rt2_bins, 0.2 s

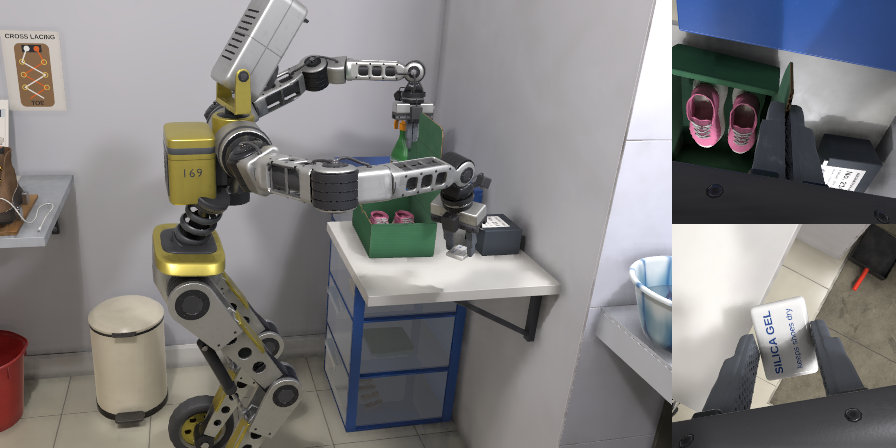R 487 -384 141, 28 20 -94, 58 -82 0, 41. L 582 145 232, 0 -9 -100, 99 -11 2, 2. Base. Camera -197 -1587 722, 29 88 -37, 96 -29 5

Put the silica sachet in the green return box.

0 129 129 128 128 128 128 173 129 143 128 128 129 135 255 124 128 122
